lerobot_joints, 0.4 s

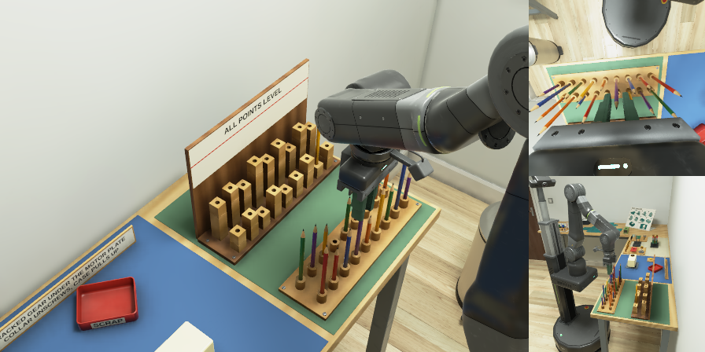R joints 6 18 103 0 58 -19, 420 -100 144, 0 0 -100, -23 97 0, 20. Torso joints 456. Base. Camera -34 456 890, 57 -44 -69, -61 -79 -1
{"j1.pos": 5.5, "j2.pos": 18.4, "j3.pos": 103.4, "j4.pos": 0.2, "j5.pos": 58.3, "j6.pos": -19.0, "grip.pos": 18, "t1.pos": 455.6, "forward.pos": 0.0, "left.pos": 0.0, "turn_left.pos": 0.0}

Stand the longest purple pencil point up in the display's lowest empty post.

{"j1.pos": 5.6, "j2.pos": 18.5, "j3.pos": 103.3, "j4.pos": 0.3, "j5.pos": 58.3, "j6.pos": -19.1, "grip.pos": 0, "t1.pos": 455.6, "forward.pos": -0.1, "left.pos": 0.0, "turn_left.pos": 0.0}
